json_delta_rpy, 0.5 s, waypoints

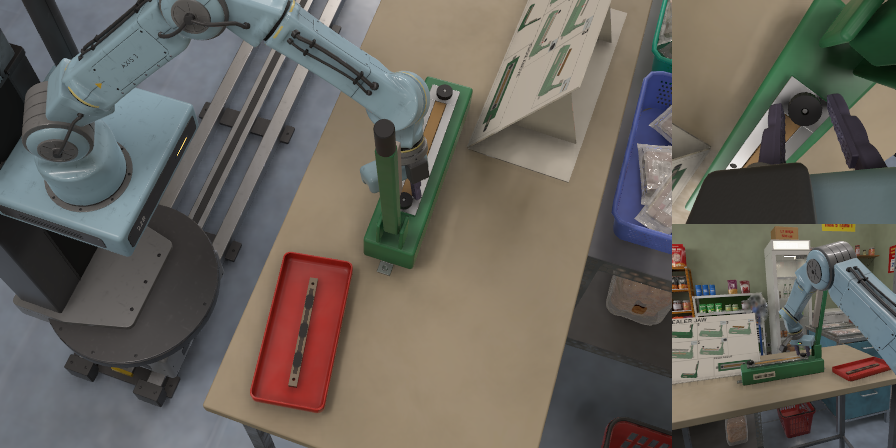R 671 86 91, 25 -23 -94, -68 -73 0, 37. Base. Camera 823 -599 1329, -18 42 -89, 94 34 -3

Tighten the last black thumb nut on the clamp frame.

{"arm": {"position": {"x": -5.5, "y": -2.8, "z": 0.2}, "rotation": {"roll": -0.1, "pitch": 0.0, "yaw": 11.7}, "grip": 0.31}, "base": {"forward": 0.0, "left": 0.1, "turn_left": 0.0}}
